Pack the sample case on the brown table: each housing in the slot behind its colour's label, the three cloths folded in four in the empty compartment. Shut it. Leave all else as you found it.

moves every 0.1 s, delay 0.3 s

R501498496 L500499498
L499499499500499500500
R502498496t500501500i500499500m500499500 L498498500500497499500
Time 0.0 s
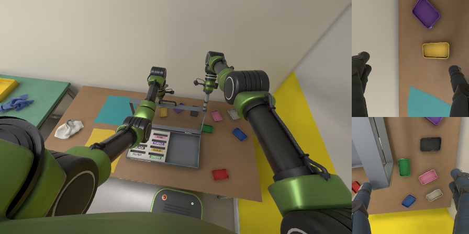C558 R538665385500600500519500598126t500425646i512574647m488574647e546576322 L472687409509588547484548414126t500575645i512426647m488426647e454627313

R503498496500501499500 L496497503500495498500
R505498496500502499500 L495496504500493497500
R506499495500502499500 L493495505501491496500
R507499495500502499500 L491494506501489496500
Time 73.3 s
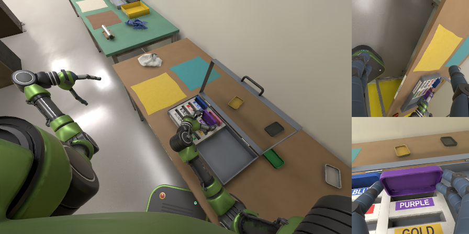C558 R535656345580539546550499414091t500446646i512558646m488551646e548652235 L382637376550584522553451569126t500575645i512426647m488426647e401630294

R501506499
R501506499
R500506499
R500507499
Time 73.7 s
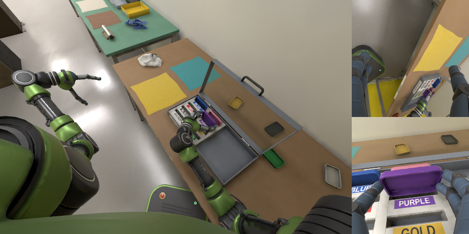C558 R535659345580539546550499414091t500446646i512558646m488551646e549652234 L382637376550584522553451569126t500575645i512426647m488426647e401630294

R500507499
R501506499
R501506498
R501506498
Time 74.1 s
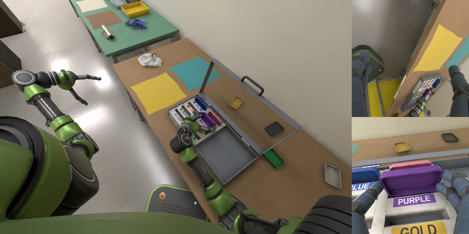C558 R535661345580539546550499414091t500446646i512558646m488551646e549652234 L382637376550584522553451569126t500575645i512426647m488426647e401630294

hold
R501502499
hold
hold
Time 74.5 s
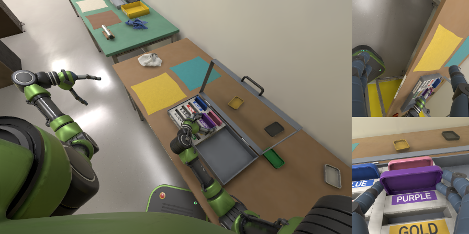C558 R535664345580540546550499414091t500446646i512558646m488551646e549652234 L382637376550584522553451569126t500575645i512426647m488426647e401630294

hold
Rt500506500i500491501
Rt500501500i500498500
Rt500499500i500501500m500501500
Rt500498500i500502500m500503500
Rt500496500i500503500m500505500
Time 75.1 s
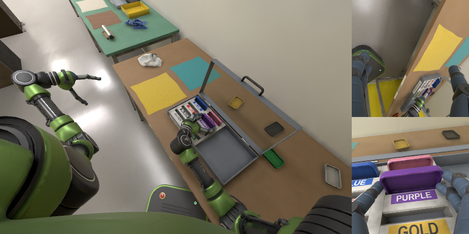C558 R535664345580539546550499414091t500446645i512559646m488551646e549652234 L382637376550584522553451569126t500575645i512426647m488426647e401630294

Rt500493500i500506500m500509500
Rt500493500i500504500m500510500
Rt500495500i500501500m500507500
Ri500498500
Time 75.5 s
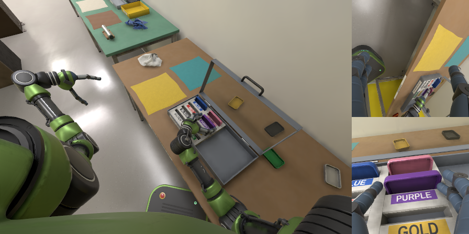C558 R535664345580539546550499414096t500444645i512561646m488553646e549652234 L382637376550584522553451569126t500575645i512426647m488426647e401630294

hold
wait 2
R501498499 L501498499
R501495499e499496501 L501495499e500496501
R500490499e499491501 L501489499e500490501
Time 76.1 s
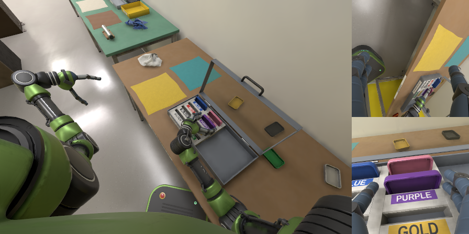C558 R535664345580539546550499414109t500437645i512563646m488562646e549652234 L382637376550584522553451569126t500575645i512426647m488426647e401630294

R500483499e499483501 L501482499e500483500
R501477499e499478501 L501476498e499477501
R501471499e499475501 L501471498e499474501
R501468499e499474501 L501467498e498472502
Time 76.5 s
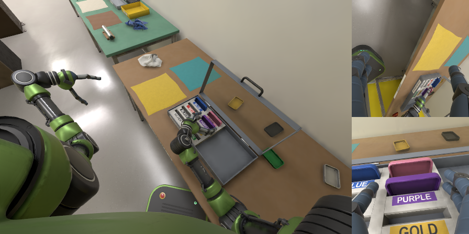C558 R535664345580539546550499414109t500437645i512563646m488562646e549652234 L382637376550584522553451569126t500575645i512426647m488426647e401631294

R501470499e499474501 L500469499e499472502
R501473499e499474501 L500472499e499473501
R501475499e500475501 L501474499e500474500
R500474499e500475501 L501473499e500474501
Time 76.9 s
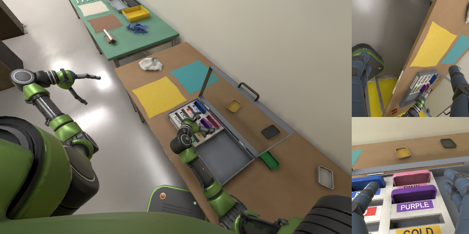C558 R535662345580539546550499414109t500437645i512563646m488562646e549653234 L382636376550584522553451569126t500575645i512426647m488426647e401631294

R500475498e500475500 L501474499e500475500
R501474498e500475501 L501474498e500475500
R501474499e500475501 L501474498e500475500
R501475499e499475501 L501475498e500475500
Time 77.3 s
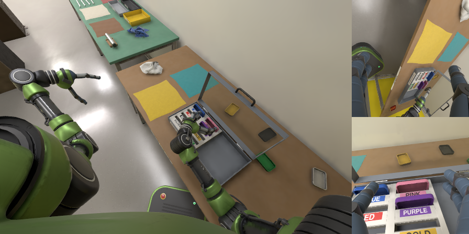C558 R535662345580539546550499414109t500437645i512563646m488562646e549652234 L382635376550584522553451569126t500575645i512426647m488426647e401630294

R501475499e499475501 L501474499e500474501
R501475499e500475501 L501475499e500474501
R501474499e499475501 L501473499e500474501
R501475499e499475501 L501474499e500475500
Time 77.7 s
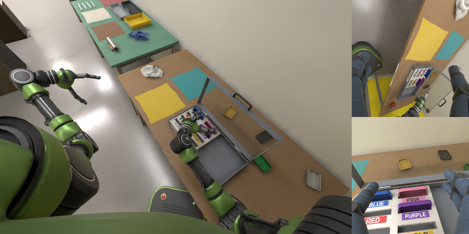C558 R535662345580539546550499414109t500437645i512563646m488562646e549653234 L382635376550584522553451569126t500575645i512426647m488426647e401631294

R501476498e500475501 L501475498e500475500
R501475498e499475501 L501474498e500474500
R500475498e499475501 L501474498e500474500
R500477499e499475501 L501476499e500475500
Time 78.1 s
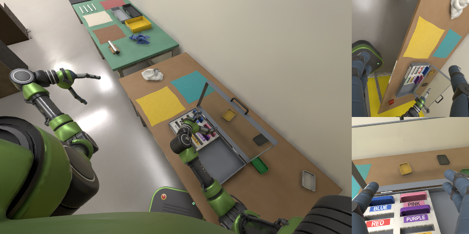C558 R535662345580540546550499414109t500437645i512563646m488562646e549653234 L382635376550584522553451569126t500575645i512426647m488426647e401631294

R501482499e500476500 L501481499e501477500
R501488499e500483500 L501488499e501484500
hold
hold
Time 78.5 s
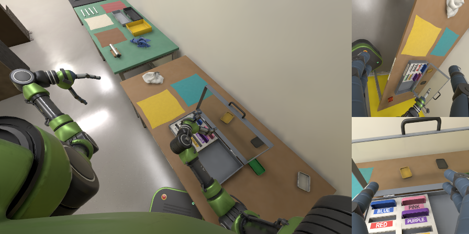C558 R535663345580540546550499414109t500437645i512563646m488562646e549653234 L382636376550584522553451569126t500575645i512426647m488426647e401631294

hold
R501500496499499499500
R502501493498498497500
R503503490496497496500
R503503488495497495500
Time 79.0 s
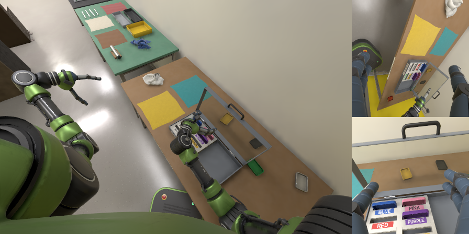C558 R535664345580539546550499414109t500437645i512563646m488562646e549652233 L382637376550584522553451569126t500575645i512426647m488426647e401630294

R503504486494496494500
R503506483492495493500
R504507481491493493500
R504507480490492492500t500499500
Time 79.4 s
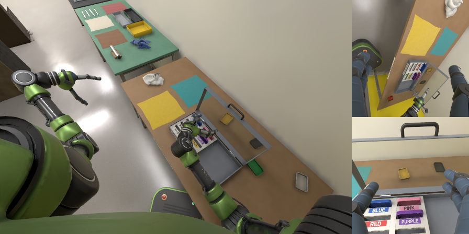C558 R536666341580537547554491416109t500437645i512563646m488562646e551652230 L382637376550584522553451569126t500575645i512426647m488426647e401630294

R505507478490492491500
R505507477489491490500
R505508475488490490500
R506509475488490489500i500501500m500501500
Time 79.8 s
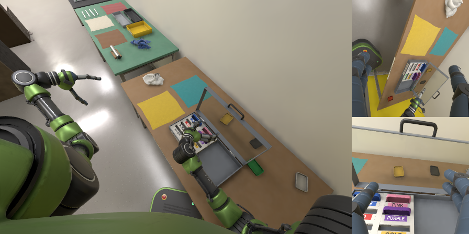C558 R537668335579535550559478422109t500436645i512563646m488562646e555652226 L382637376550584522553451569126t500575645i512426647m488426647e401630294

R506509474487489489500
R506509473487489489500
R506509473486488489500
R507509473486488489500
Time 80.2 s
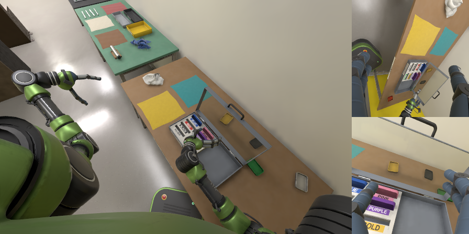C558 R538671327577532554563459434110t500436645i512563646m488563646e560651220 L382637376550584522553451569126t500575645i512426647m488426647e401630294

R507509473486488489500
R507509473486488489500
R508509473486487489500
R508509473486487489500t500499500m500501500
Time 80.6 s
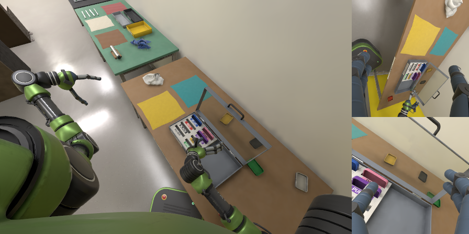C558 R540675317573532561565438455111t500436645i512564646m488563646e569648211 L382637376550584522553451569126t500575645i512426647m488426647e401630294

R508509473486487489500
R507509473487487490500
R507509473486487490500
R508509474486487490500i500501500
